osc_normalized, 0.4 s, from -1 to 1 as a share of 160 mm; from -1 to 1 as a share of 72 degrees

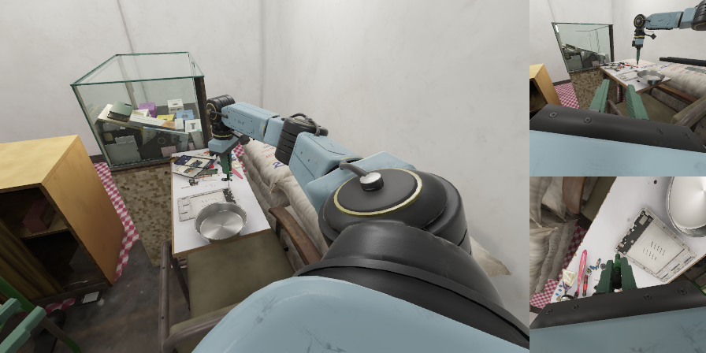R 463 -617 812, 0 1 -100, -8 100 0, 12. L 458 -69 873, 27 -96 0, -93 -26 -26, 30. Camera 59 -79 1235, 36 -74 -57, -90 -44 0

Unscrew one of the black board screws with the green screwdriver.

[0.005, 0.002, -0.046, 0.000, 0.000, 0.000, 0.99, 0.000, 0.000, 0.000, 0.000, 0.000, 0.000, 0.45]
